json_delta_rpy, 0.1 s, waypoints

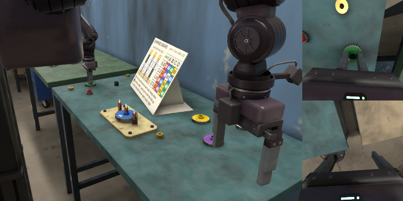R 330 -436 1091, 0 0 -100, 0 -100 0, 110. L 280 733 886, 0 0 -100, -5 100 0, 25. Base. Camera 32 -748 1362, 36 85 -38, 92 -39 0

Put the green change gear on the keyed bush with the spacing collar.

{"right": {"position": {"x": -0.2, "y": -0.5, "z": -0.1}, "rotation": {"roll": 0.0, "pitch": -0.1, "yaw": 0.0}}, "left": {"position": {"x": 0.1, "y": -1.8, "z": 49.4}, "rotation": {"roll": 0.1, "pitch": 0.3, "yaw": 0.0}, "grip": 0.00}, "base": {"forward": 0.2, "left": -0.1, "turn_left": 0.0}}
